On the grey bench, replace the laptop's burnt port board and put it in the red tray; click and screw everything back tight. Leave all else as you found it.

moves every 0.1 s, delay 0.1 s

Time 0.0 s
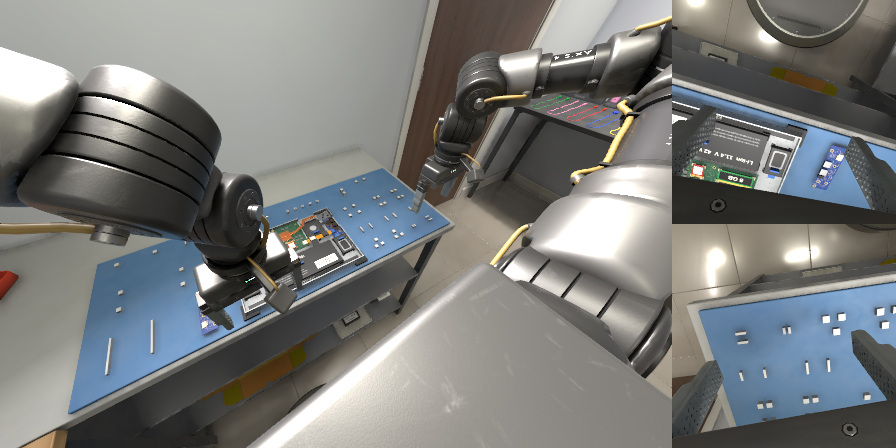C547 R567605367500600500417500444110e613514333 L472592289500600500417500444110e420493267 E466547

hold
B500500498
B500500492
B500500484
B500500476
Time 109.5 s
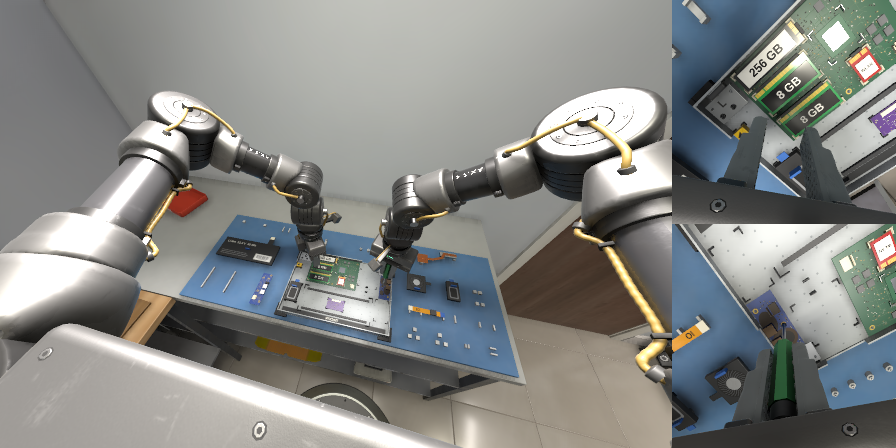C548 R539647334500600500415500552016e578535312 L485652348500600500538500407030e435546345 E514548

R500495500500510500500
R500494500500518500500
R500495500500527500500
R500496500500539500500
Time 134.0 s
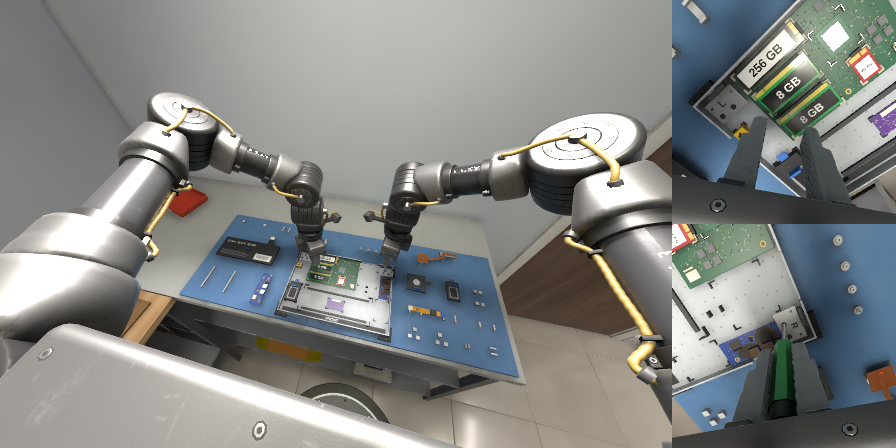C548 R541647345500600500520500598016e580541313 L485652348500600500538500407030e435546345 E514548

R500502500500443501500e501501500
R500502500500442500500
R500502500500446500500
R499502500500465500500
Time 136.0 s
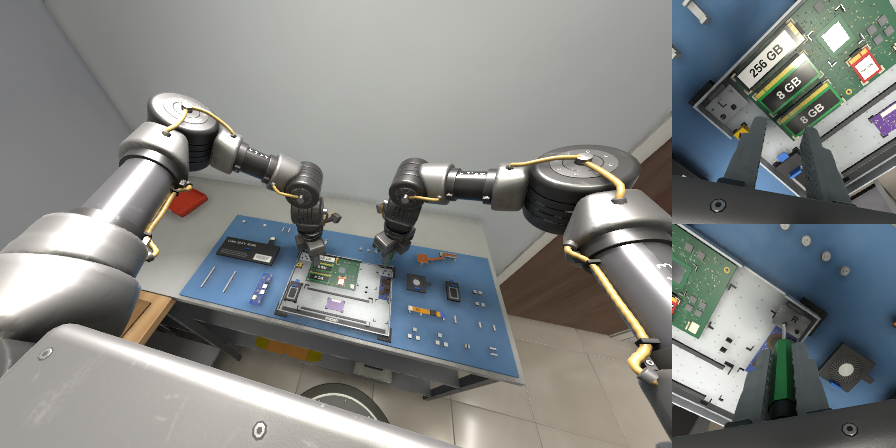C548 R541646345500600500588500548016e586552312 L485652348500600500538500407030e435546344 E514548

R500499500500557500500e500498501
R499499500500557500500e499499501
R500500499499558500500e499498501
R500500500500558500500
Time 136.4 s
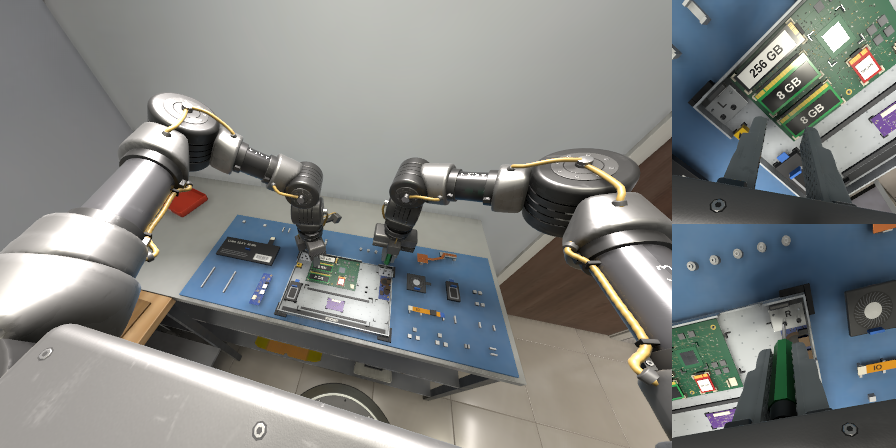C548 R541646345500600500595500468016e586553312 L485652348500600500538500407030e435547345 E514548

R500500500500558500500e500500501
R501500499500558500500e501500501
R500499500500558500500e499497501
R500500499499557500500
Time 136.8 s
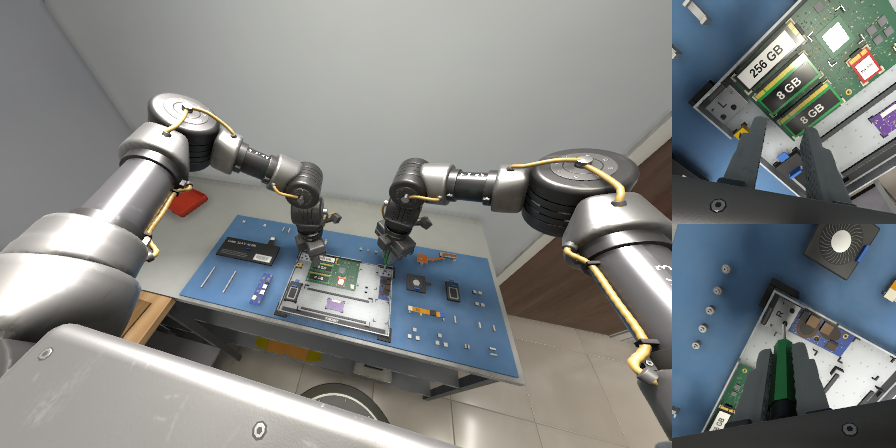C548 R541646345500600500539500408016e586553312 L485652348500600500538500407030e435547344 E514548

R500499500500557500500e500500501
R501501500500558500500e500498501
R500500500500554500500e499498501
R500501499500534500500
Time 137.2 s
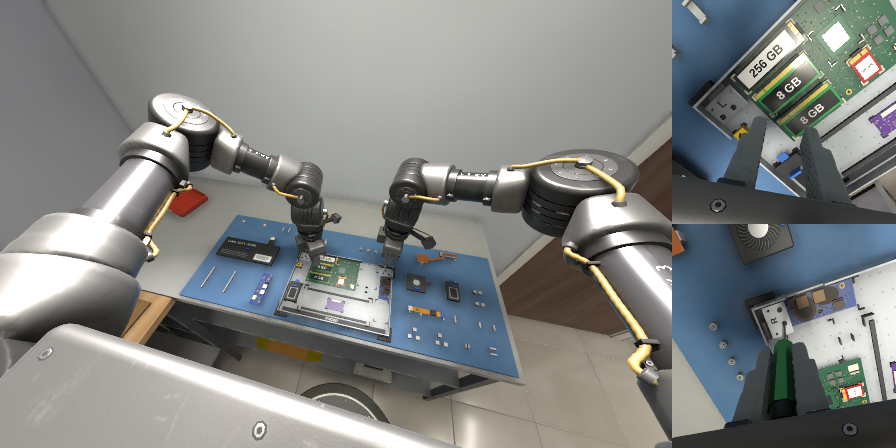C548 R541646345500600500458500409016e586552312 L485652348500600500538500407030e435547344 E514548

R500502499500514500500
R500503500
R500503500
hold
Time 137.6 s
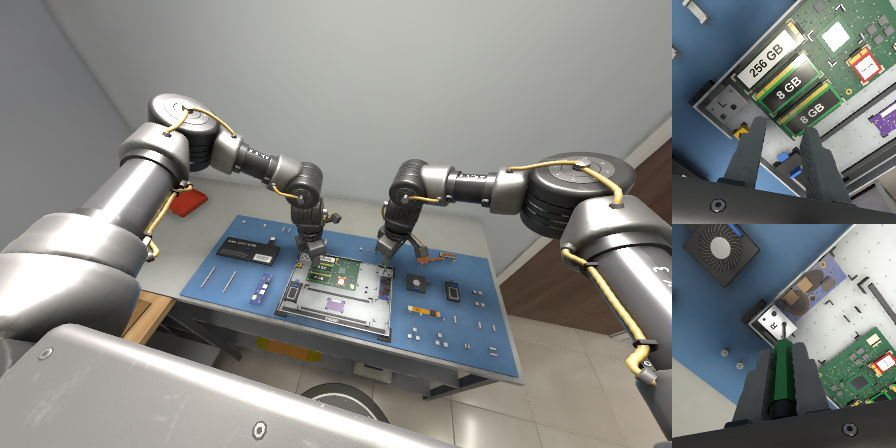C548 R541647345500600500432500426016e586554312 L485652348500600500538500407030e435547345 E514548

hold
R500502500500492500500
R500502500500482500500
R500502500500465500500
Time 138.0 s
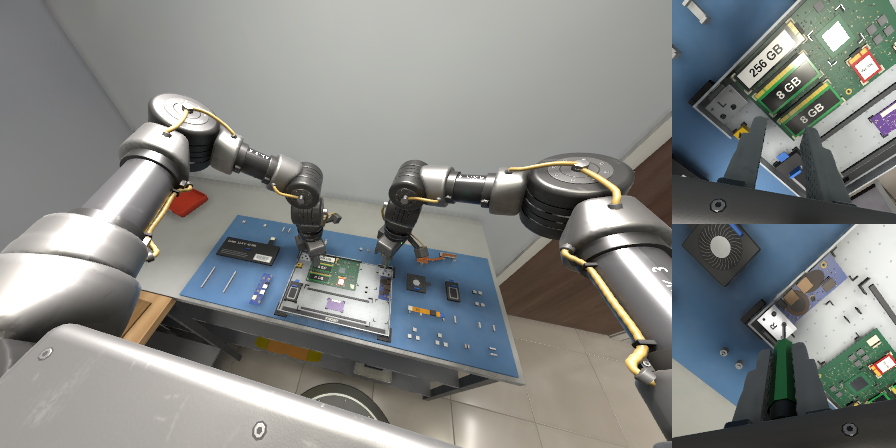C548 R541648345500600500438500421016e586554312 L485652348500600500538500407030e435547345 E514548

R500503500500451500500e496488502
R500503500500444500500
R500503500500442500500
R500503500500442500500e490485501
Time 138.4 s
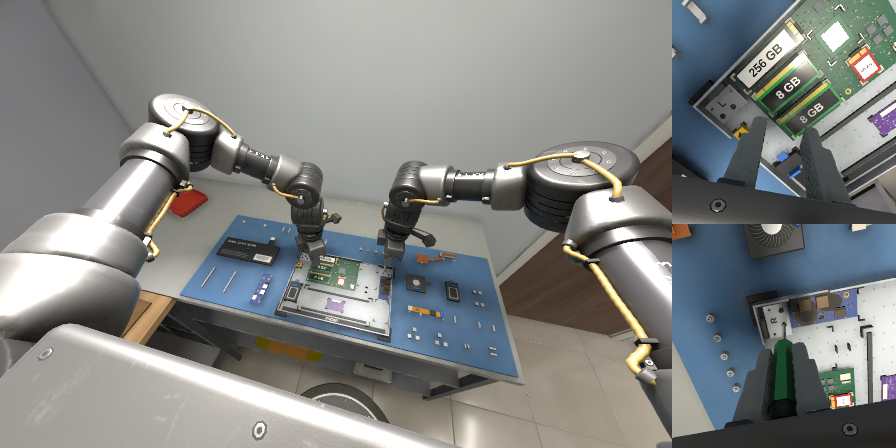C548 R541648345500600500492500400016e585550313 L485652348500600500538500407030e435547345 E514548

R500502500500442500500
R500503500500441500500
R500503500500441500500e493491500
R500503500501441500500e497497500
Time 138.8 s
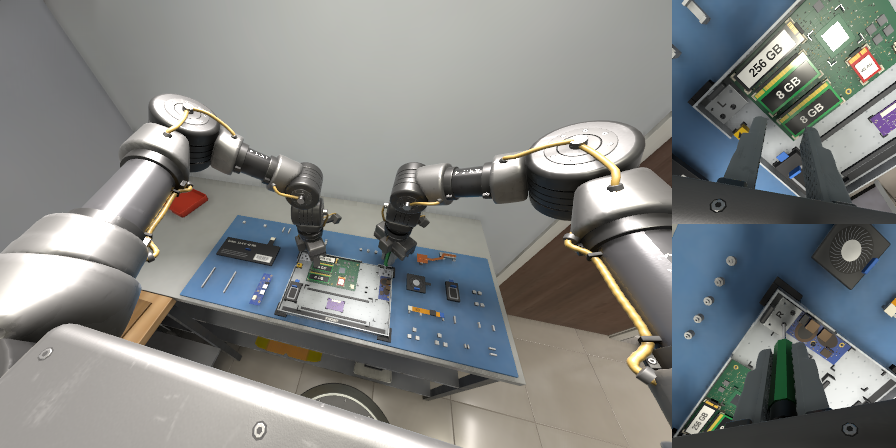C548 R541648345499600500568500426016e581543313 L485652348500600500538500407030e435547345 E514548

R499503500501441500500e500500500
R499502500500441500500e500501500
R500502500500442500500e501502500
R500502500500441500500e502502500
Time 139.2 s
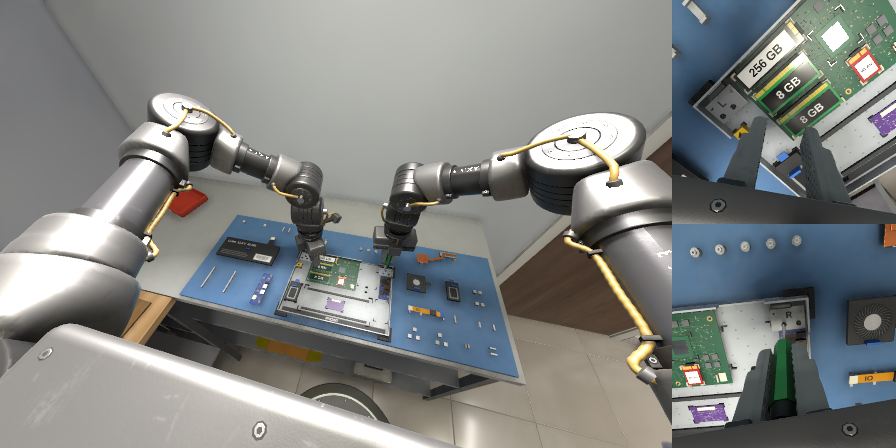C548 R541647345500600500600500501016e580541313 L485652348500600500538500407030e435547345 E514548

R500502500500442500500e501501500
R499503500500441500500e499499500
R499503500500441500500e500500500
R499502500500442500500e502502500
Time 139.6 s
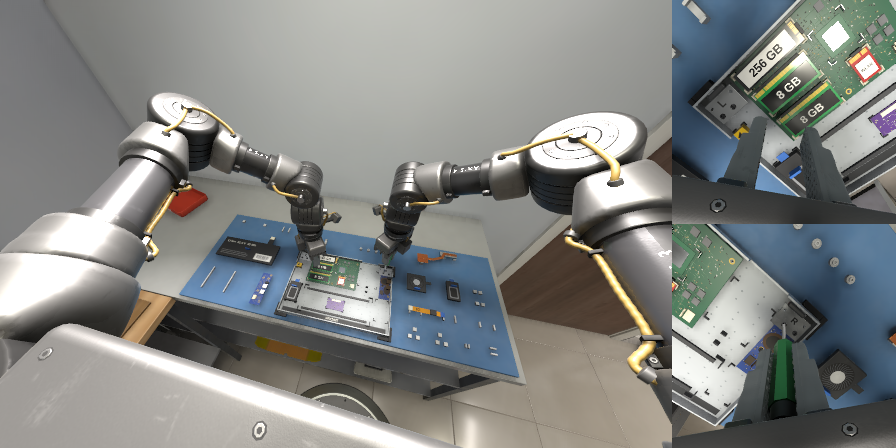C548 R541647345500600500566500575016e580541313 L485652348500600500538500407030e435546345 E514548

R500502500500442501500e501501500
R500502500500442501500e501501500
R500502500500441500500e502502500
R499502500500441500500e500501500
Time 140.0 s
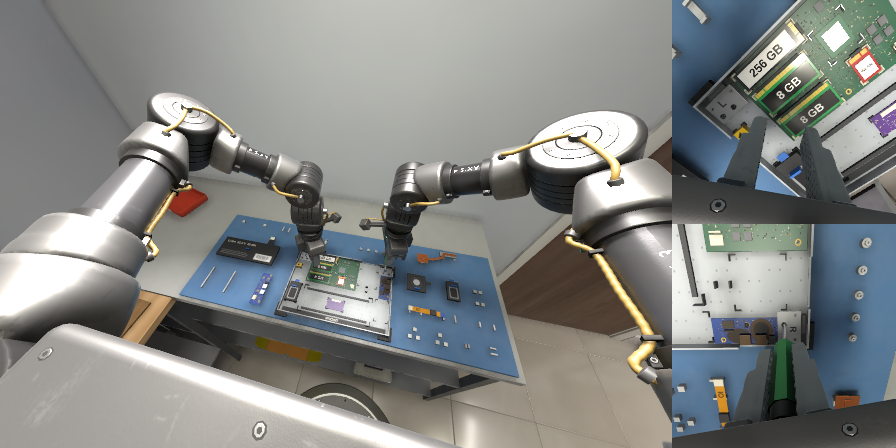C548 R541647345500600500490500599016e580541313 L485652348500600500538500407030e435546345 E514548

R500503500500445500500
R500503500500465500500
R500503500500486500500
hold
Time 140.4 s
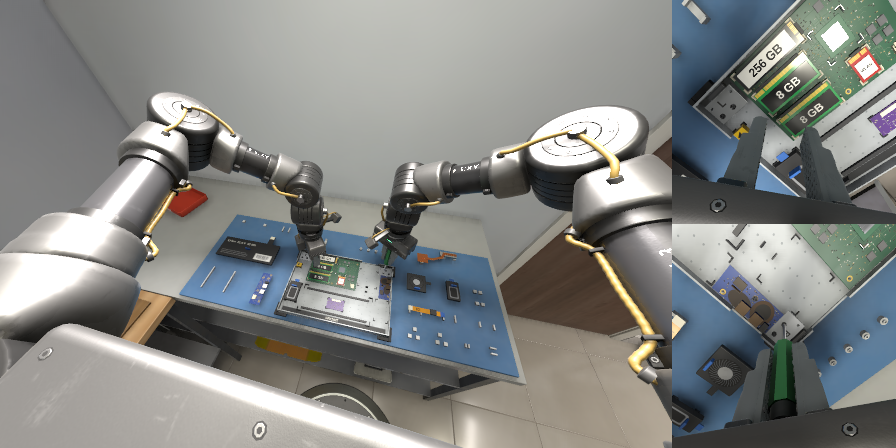C548 R541647345500600500428500569016e579540313 L485651348500600500538500407030e435546345 E514548

hold
R500499500500507500500
R499496500500517500500
R499496500500531500500
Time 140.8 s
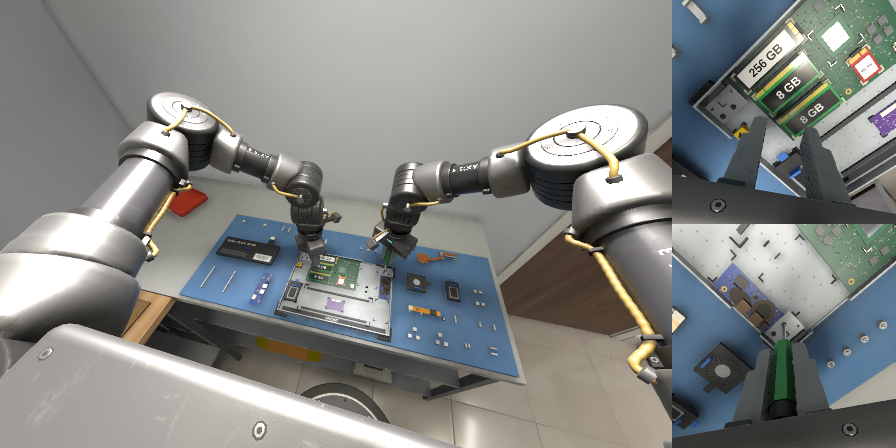C548 R541647345500600500429500570016e579539312 L485651348500600500538500407030e435546345 E514548

R499498499500542500500
R500499499500547500500
R501500500500549500500
R501500501500550500500
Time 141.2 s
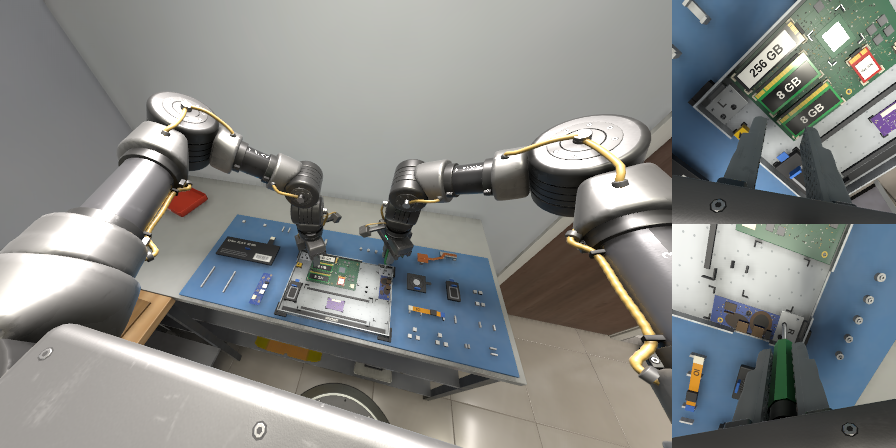C548 R541646345500600500476500597016e582543312 L485651348500600500538500407030e435546345 E514548

R500500500500549500500
R499500500500549500500
R499500500500546500500
R500501500500530500500
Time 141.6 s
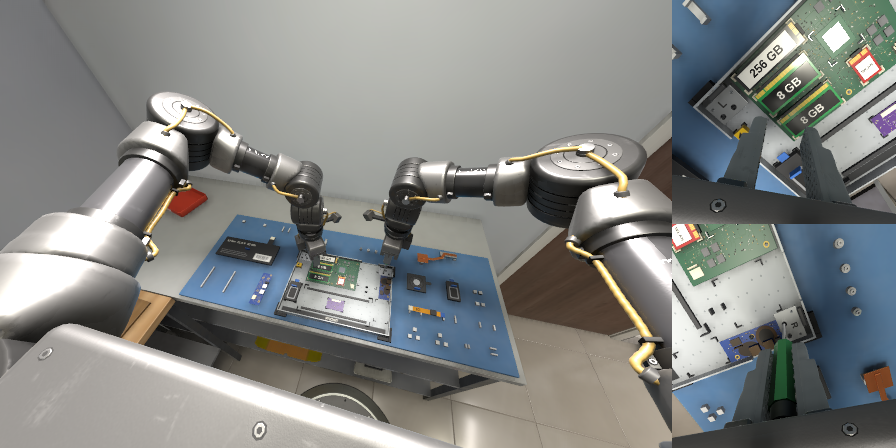C548 R541646345500600500545501589016e585548312 L485652348500600500538500407030e435546344 E514548

R500502500
R500503500
R500503500
hold
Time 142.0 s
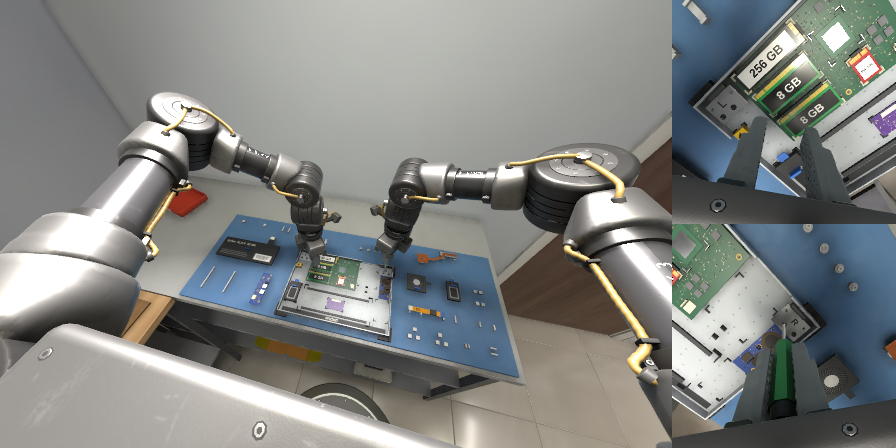C548 R541646345500600500567500574016e585551312 L485652348500600500538500407030e435546344 E514548

hold
R500502500501492500500
R500502500501483500500
R500503500500469500500
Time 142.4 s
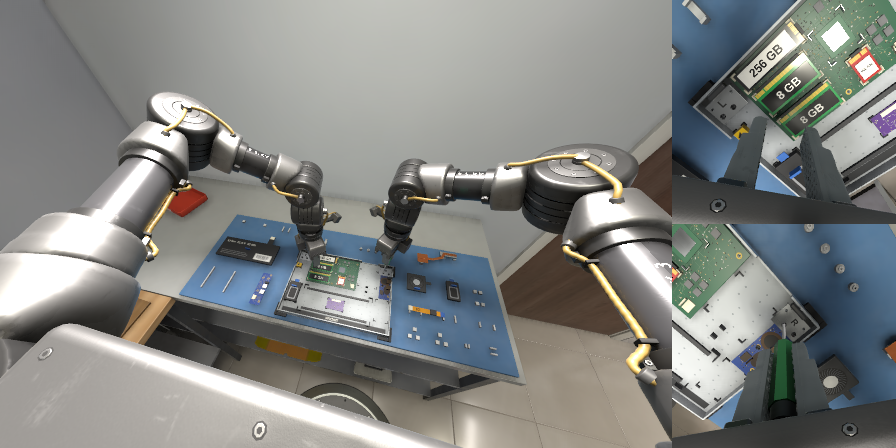C548 R541647345500600500564500577016e585551312 L485652348500600500538500407030e435546345 E514548

R500503500500457500500
R500503500500451500500
R500502500500450500500
R500502500500450500500
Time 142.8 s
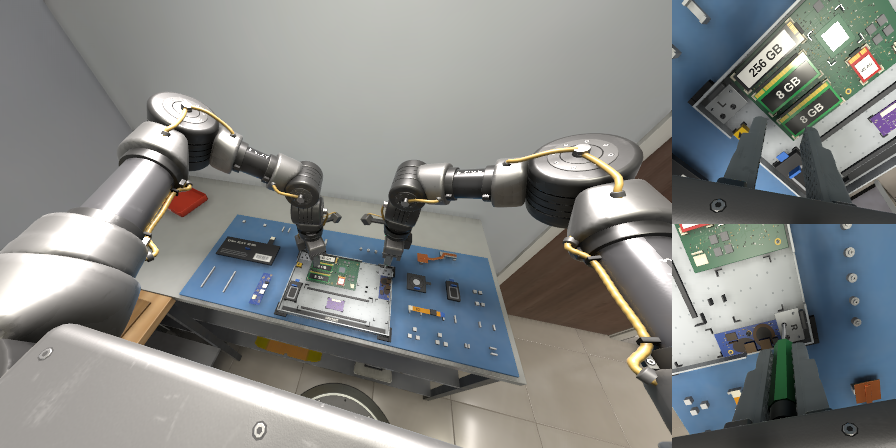C548 R541647345500600500515500599016e584547313 L485652348500600500538500407030e435546345 E514548

R500503500500450500500e492485500
R500503500500450500500
R500503500500453500500
R500503500500469500500
